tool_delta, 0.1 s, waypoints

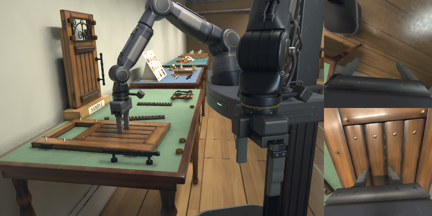R -172 352 1004, 0 100 0, -25 0 -97, 56. L 169 252 444, 0 100 0, 15 0 -99, 110. Base. Camera 385, -1 26 97, 100 4 0

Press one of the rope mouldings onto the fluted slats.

R501496482500500500500 L500500500500500500500 B501500500
